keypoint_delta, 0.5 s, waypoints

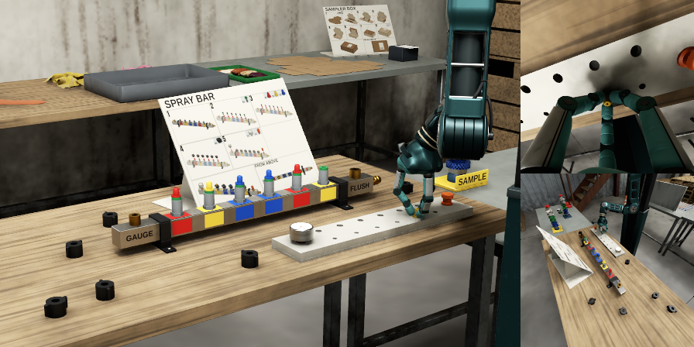R 356 607 1773, 0 100 0, 97 0 -24, 9, tips 0 -13 152, 11 7 152, -11 6 153. Base. Camera 647, 0 28 96, 100 0 0

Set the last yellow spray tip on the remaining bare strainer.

R490469506509500498491500503t500506497i493496496m508496495 B500500500
